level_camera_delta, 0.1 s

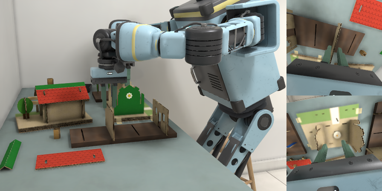R -74 241 1205, 0 100 -1, 37 -1 -93, 47. L -110 260 926, 0 100 0, -96 0 -29, 20. Base. Camera 361, 0 24 97, 100 -1 0

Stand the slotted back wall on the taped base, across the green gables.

R498465526501480499500 L500520501500500500500 B500500500
